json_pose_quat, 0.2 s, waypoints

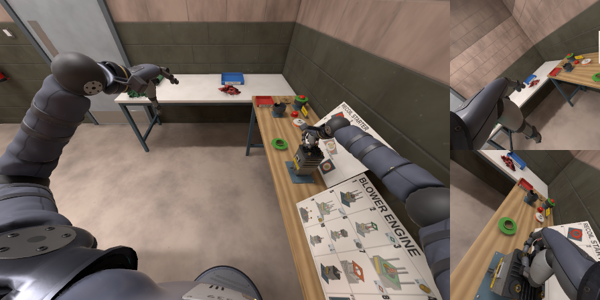R 745 -215 1032, 0 0 -100, 99 13 0, 0, tips 15 35 107, 21 55 109, 6 45 69, -10 42 62, -21 41 56. L 518 329 1326, 47 -4 -88, -88 8 -47, 96, tips 15 13 123, 24 -106 124, 6 -106 126, -10 -40 66, -22 -39 60. Base. Camera 128 22 1555, 66 19 -72, 27 -96 0
{"right": {"position": [0.745, -0.215, 1.032], "rotation": [0.000, -0.659, -0.752, 0.002], "gripper": 0.000, "thumb": [0.015, 0.035, 0.107], "index": [0.021, 0.055, 0.109], "middle": [0.006, 0.045, 0.069], "ring": [-0.010, 0.042, 0.062], "little": [-0.021, 0.041, 0.056]}, "left": {"position": [0.518, 0.329, 1.326], "rotation": [0.161, -0.655, 0.716, -0.179], "gripper": 0.096, "thumb": [0.015, 0.013, 0.123], "index": [0.024, -0.106, 0.124], "middle": [0.006, -0.106, 0.126], "ring": [-0.010, -0.040, 0.066], "little": [-0.022, -0.039, 0.060]}, "base": [0.000, 0.000, 0.000]}

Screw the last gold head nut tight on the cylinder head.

{"right": {"position": [0.744, -0.215, 1.033], "thumb": [0.020, 0.041, 0.104], "index": [0.020, 0.050, 0.105], "ring": [-0.010, 0.042, 0.061]}, "left": {"position": [0.518, 0.330, 1.326], "ring": [-0.010, -0.040, 0.065], "little": [-0.021, -0.039, 0.059]}}
